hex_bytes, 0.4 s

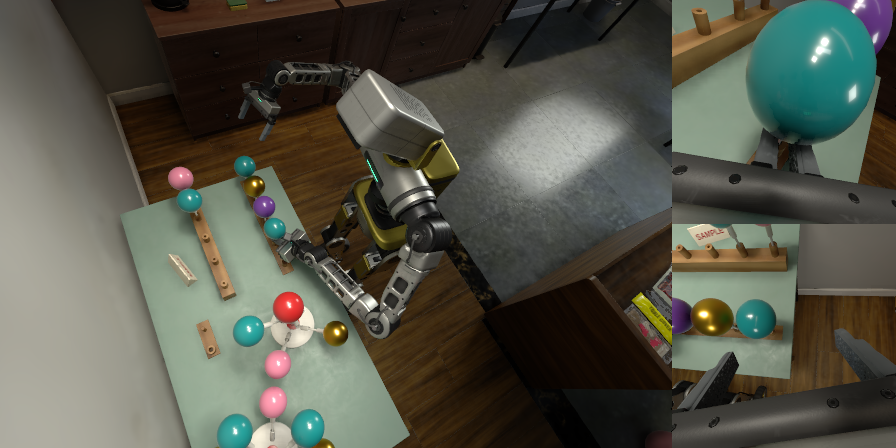R -146 948 826, -40 84 -37, -68 -1 73, 110. L -40 1130 487, -67 53 53, 62 -1 79, 12. Base. Camera 1207, 14 89 44, 99 -16 0

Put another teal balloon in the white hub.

80080080080080080000082B8007E1800800800FFF800800800
